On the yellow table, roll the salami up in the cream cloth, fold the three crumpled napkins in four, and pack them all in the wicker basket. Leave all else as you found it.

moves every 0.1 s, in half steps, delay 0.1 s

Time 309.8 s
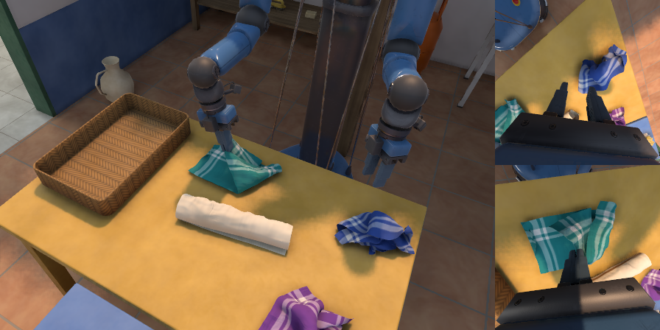C547 R487683439526596486584471454002e505628520 L579671400491598485529488405037e608632483

R474516520494500492500
R474520520494500490500
R472522520496500491500
R473520518496500493500
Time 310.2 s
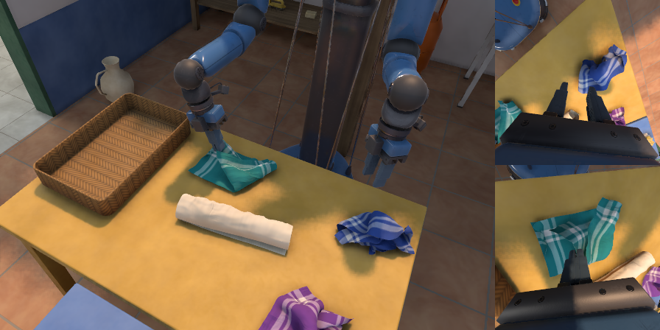C547 R481687443532593482582463456002e503629522 L579671400491598485529488405037e608632483

R476520519496500493500
R481516516496500493500
R487512511496500493500
R492506506
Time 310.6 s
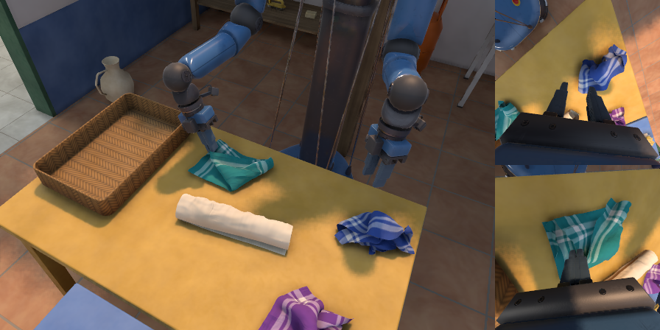C547 R477691446538590479579457457002e501629523 L579671400491598485529488405037e608632483

hold
hold
hold
hold
hold
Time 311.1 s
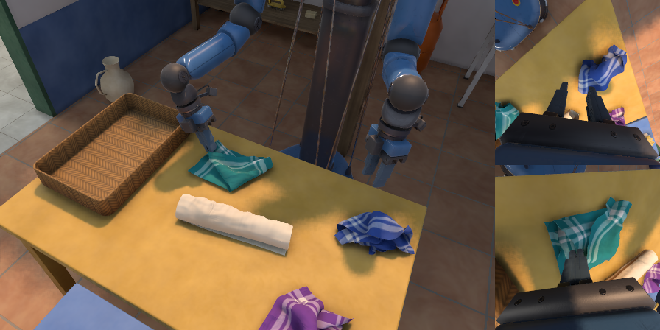C547 R477691446538590479579457457002e501629523 L579671400491598485529488405037e608632483

R498506499499500498500
R495514497
R493520494499500498500
R491522494
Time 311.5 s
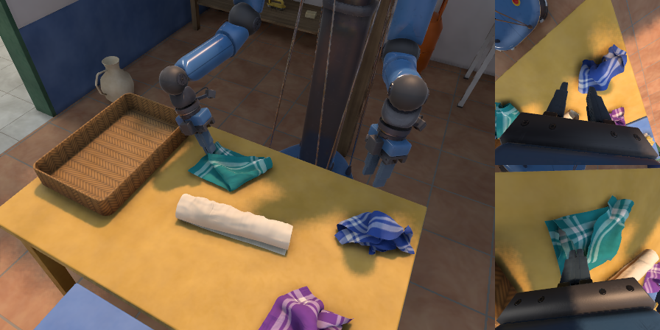C547 R476694446539589478579455457002e499628522 L579671400491598485529488405037e608632483

R491522494499500498500
R493520494
R493518494499500498500
R495514497
